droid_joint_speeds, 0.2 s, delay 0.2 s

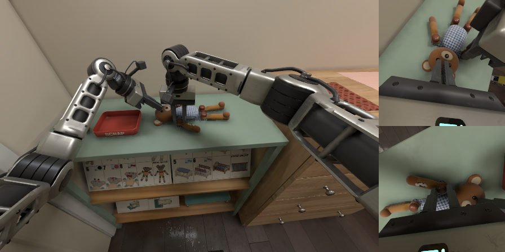R joints 84 4 -80 59 -100 95 -120, 534 -2 37, 1 0 -100, 11 99 0, 24. L joints 54 15 -24 72 -115 90 -46, 586 77 57, 19 -64 -74, -96 -28 -1, 6. Torso joints 342. Base. Camera 121 -7 371, 73 -6 -68, -8 -100 0

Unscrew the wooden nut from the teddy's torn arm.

[0.00, 0.01, -0.01, 0.01, 0.01, -0.04, -0.05, 0.64, 0.00, 0.00, 0.00, -0.01, 0.00, 0.00, 0.00, 0.93, 0.000, 0.000, 0.000, 0.00]
